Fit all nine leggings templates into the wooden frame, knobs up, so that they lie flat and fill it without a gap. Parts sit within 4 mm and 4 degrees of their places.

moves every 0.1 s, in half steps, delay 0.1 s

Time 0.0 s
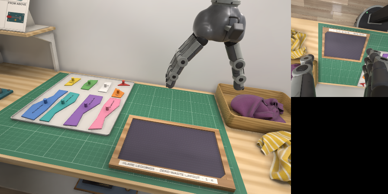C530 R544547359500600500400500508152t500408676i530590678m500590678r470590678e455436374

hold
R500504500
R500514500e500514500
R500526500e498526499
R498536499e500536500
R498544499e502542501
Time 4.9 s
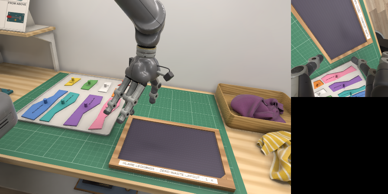C530 R500585386499600498441498419080t500440676i530623658m500544678r470623658e425453369

R424500548499452502500t500510500m500488500
R423500547499450502500t500511500m500488500
R423504547499450502500t500511500m500494500
R424508548499450502500t500512500m500495500
R424512548499450502500t500512500m500496500
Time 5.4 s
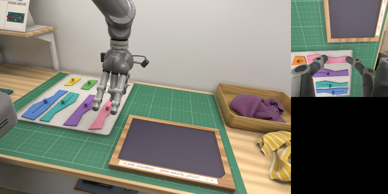C530 R478586399500600497486497401051t500454676i530623658m500528678r470623658e415449367

R423518547500450500500t500512500
R423524547500450500500t500513500m500498500
R423530547497452501500t500504499i500501499m500494499r500501499
R424532548497452501500t500512496i500498501m500481493r500498501
R428534546500452500500t500503499i500501499m500498499r500501499
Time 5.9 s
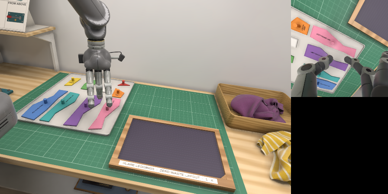C530 R457592413502600495534495406031t500469676i530623659m500523678r470623659e409450371

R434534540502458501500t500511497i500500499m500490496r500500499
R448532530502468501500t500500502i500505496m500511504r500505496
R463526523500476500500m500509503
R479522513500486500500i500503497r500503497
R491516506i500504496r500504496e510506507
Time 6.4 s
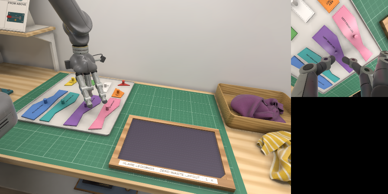C530 R443601422504600495563494422025t500474676i530621660m500522678r470621660e407453377

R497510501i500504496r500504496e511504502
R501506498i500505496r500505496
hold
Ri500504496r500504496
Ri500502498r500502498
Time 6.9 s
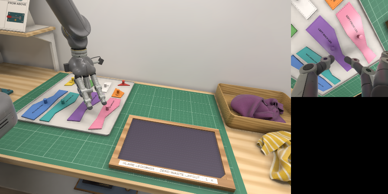C530 R442603422503600496563495423028t500473676i530624658m500525678r470624658e408453378

Ri500501499r500501499
hold
hold
R501500506500502500500
R502500516500506500500
R501502530500514500500
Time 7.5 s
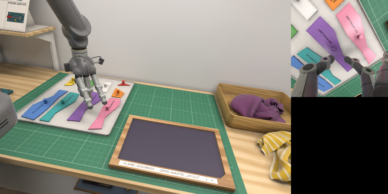C530 R443603424503600496561495421028t500473676i530625657m500525678r470625657e408454379

R501504537500520500500
R503504528500516500500
R502504516500508500500
hold
R502502501
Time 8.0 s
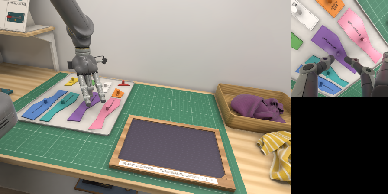C530 R443604430503600495552494415028t500473676i530625657m500525678r470625657e408456383

hold
R500500500
hold
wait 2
R500508500
R500516500
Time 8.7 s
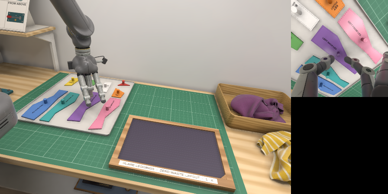C530 R443605430503600496552495415028t500473676i530625657m500525678r470625657e408457384

R500526500
R499530502t500505500m500496500
R499526502t500506500m500495500
R500520500m500495500
R499512497t500506500m500495500
